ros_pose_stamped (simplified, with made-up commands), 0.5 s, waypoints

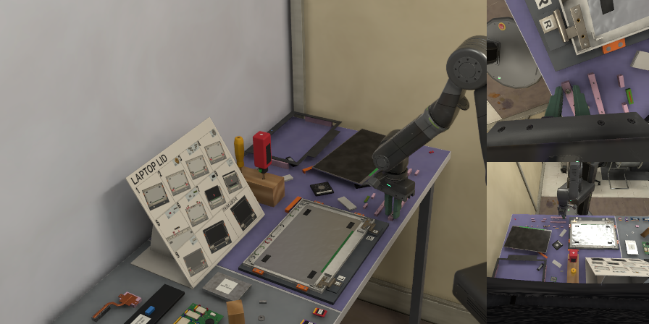R 408 173 21, 0 0 -100, 92 39 0, 17. Base. Camera -906 1013 1142, 82 -25 -52, -33 -94 -7
pose: {position: {x: 0.4084, y: 0.1727, z: 0.0210}, orientation: {x: -0.551, y: -0.834, z: 0.001, w: 0.000}}
gripper: {position: 0.0169}
base: {forward: 0.0000, left: 0.0000, turn_left: 0.000}

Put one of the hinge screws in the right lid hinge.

pose: {position: {x: 0.4082, y: 0.1726, z: 0.0205}, orientation: {x: -0.551, y: -0.834, z: 0.001, w: 0.001}}
gripper: {position: 0.0090}
